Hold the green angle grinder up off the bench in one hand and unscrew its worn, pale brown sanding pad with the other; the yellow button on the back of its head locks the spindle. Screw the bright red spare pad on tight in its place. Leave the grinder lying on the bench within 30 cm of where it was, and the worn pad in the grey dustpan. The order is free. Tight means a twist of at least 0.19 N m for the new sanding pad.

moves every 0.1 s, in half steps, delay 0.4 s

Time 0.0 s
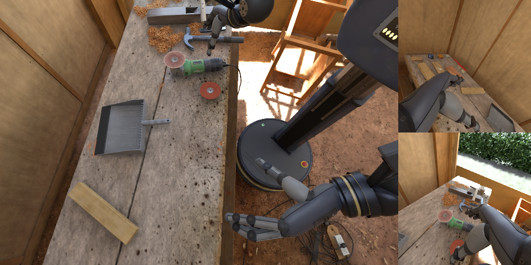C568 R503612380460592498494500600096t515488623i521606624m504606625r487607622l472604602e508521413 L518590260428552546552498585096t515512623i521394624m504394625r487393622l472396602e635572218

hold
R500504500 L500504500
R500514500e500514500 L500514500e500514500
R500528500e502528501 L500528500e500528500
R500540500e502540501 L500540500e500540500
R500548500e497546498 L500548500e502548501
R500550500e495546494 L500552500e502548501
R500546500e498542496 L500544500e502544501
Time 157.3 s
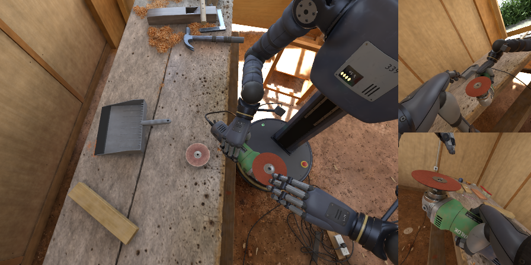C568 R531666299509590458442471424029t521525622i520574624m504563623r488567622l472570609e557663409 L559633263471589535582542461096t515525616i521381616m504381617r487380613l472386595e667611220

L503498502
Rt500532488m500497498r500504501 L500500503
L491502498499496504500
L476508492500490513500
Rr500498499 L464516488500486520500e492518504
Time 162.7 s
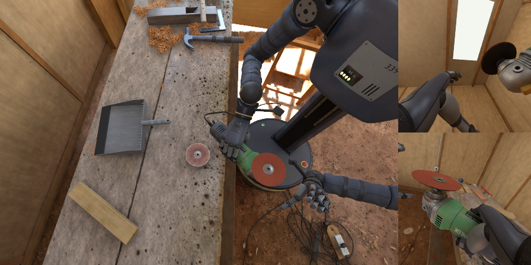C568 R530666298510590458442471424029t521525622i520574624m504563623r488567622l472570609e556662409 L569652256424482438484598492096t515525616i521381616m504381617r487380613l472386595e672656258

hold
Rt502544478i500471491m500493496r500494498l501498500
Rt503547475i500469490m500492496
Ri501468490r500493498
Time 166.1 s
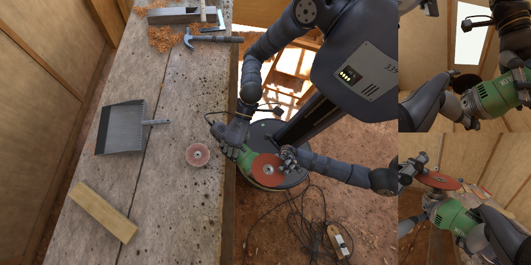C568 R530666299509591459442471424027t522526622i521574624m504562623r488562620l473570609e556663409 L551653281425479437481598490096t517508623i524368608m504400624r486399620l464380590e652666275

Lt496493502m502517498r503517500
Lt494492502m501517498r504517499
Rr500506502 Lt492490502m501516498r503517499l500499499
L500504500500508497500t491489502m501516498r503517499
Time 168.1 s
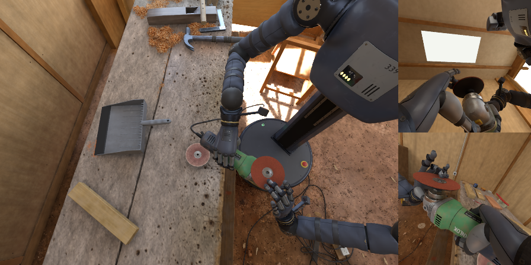C568 R525667293520591465467472410027t523526621i520574624m504561623r488564621l473569609e536655406 L548653274448479583495598521096t516515621i524368608m506412625r490411621l463379588e626639238

Rm500494497r500495499 Lm498515498r496514501
Rr501492498 Lm501515499r499513501
Rr500494498 Lt496494501m502510499r501509500
Rr500505501 Lt499499500m501503500r501502499
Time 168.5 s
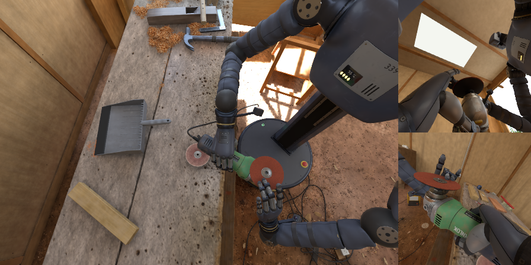C568 R524667292522591466471472408027t523526622i520574624m504561623r488567621l473569609e535654406 L546653274472479594501598522096t512516620i524368608m502412625r486411621l463379588e616639243

Lt500502499i500499499m500500499r501499499l500499499
Lt500503498i500497497m499499499r500499499l499498498
Rr500496499 L503502502501494498500t500504498i500496496m499500500r499500500
R505484506494500501500r500493498 L509502504501474498500t500505497i500497496m499497500r499497500l500499498
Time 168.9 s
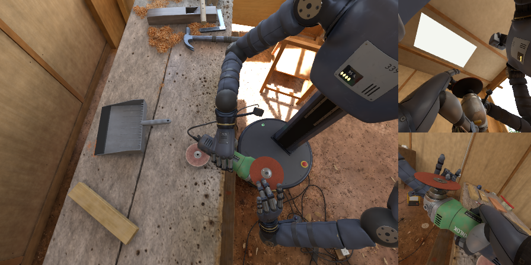C568 R524667292522591465471472408027t523526622i520574624m504561622r488561620l473569609e535654405 L546653274472479594501598522096t512515621i524368608m501411626r484410623l463379588e616639243

R507486510496504499500 L515502507500450497500t501510495i498499497m501481498r501481497l503498498
R510486513496508499500r500503501 L524502508500430497500t500507496i497505502m502470490r501472490l505498498
R511488516497512500500r500507502 L527500513498416499500t503502498i497509506m503473489r503474489l505497497e621514480
R509492517498514499500t500546476r500506502l500497500 L525498519497412500500i499510508m502489493r502490494e611522499
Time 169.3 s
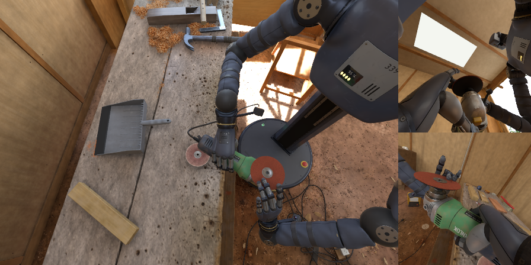C568 R524666291522591465471471409027t523526622i520574624m504561622r488565621l473569609e535654406 L546653274469479593500598522096t512519618i524364605m501406625r484405621l463377586e619639241

R509492517500514497500r500499500 L519498522497412500500t502499501i499510508m501501499r502500499e593534523
R511490516500514497500r500494498 L515498524497412500500i500508507r501504502e576546546
R510490513498516499500r500496499l501499500 L512498527497412500500i500506504l501501501e555554563
R512490514500516500500r500502500 L509498527496412502500l501502503
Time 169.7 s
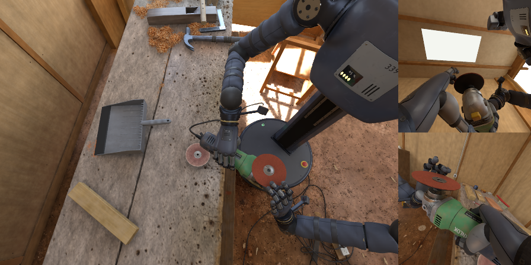C568 R526666293519590462464470412026t523526621i521574624m504561622r488567621l473569609e540656408 L549654275425480563490598518096t514526615i522370608m503376616r486376612l468376585e644642236

R513494513500514500500r500505501 L505498526496414502500l502504504
R511494511498514499500l500497500 L501500526496416502500l502504504
R510492510500514497500r500496499 L497500523496424502500l501504504e478554604
R508488509500510500500i499469490r500493498 L495500519497438500500e470538585
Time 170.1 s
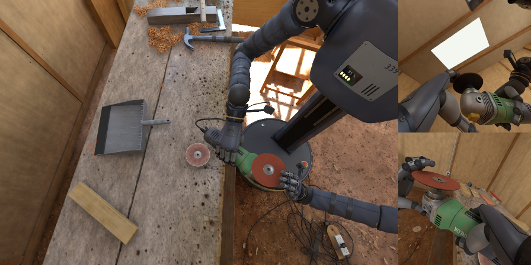C568 R528666296515590459453470417027t523526621i521574624m504561622r488563620l473569609e547659410 L551654278402481505482598507096t515526615i521380615m503380617r487379613l470377587e657653249

R507490508500508500500 L497498513499456502500
Rt501547476r500503501l501499500 L501498506500478500500
Rr500507502
hold
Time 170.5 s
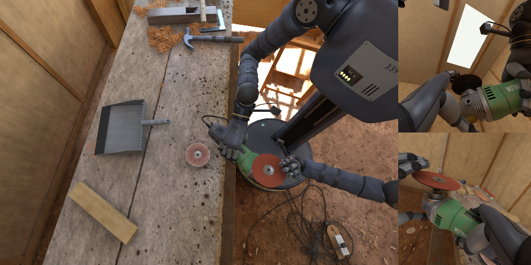C568 R530666298511590458444471422027t523526622i521574624m504561622r488565621l472569609e554662410 L551654281416480450481598493096t515526616i521381616m503380617r487379614l471382591e654665270

Rr500499500l501498500
Rr500493498l501497500
hold
Rr500502501l501498500 L503502500
